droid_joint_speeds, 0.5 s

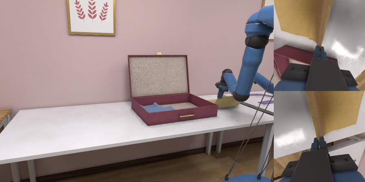R joints -3 2 114 -1 -104 -88, 481 -200 130, 22 0 -97, 97 1 22, 9. L joints -25 7 108 -6 -104 -67, 479 53 129, 22 0 -98, -98 -1 -22, 4. Torso joints 716. Base. Camera -765 1233 566, 92 -30 -25, -31 -95 2

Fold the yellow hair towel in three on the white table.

[-0.01, -0.34, 0.08, 0.00, 0.49, 0.01, 0.95, -0.15, -0.33, 0.10, -0.14, 0.42, 0.16, 1.00, 0.000, 0.000, 0.000, 0.000]
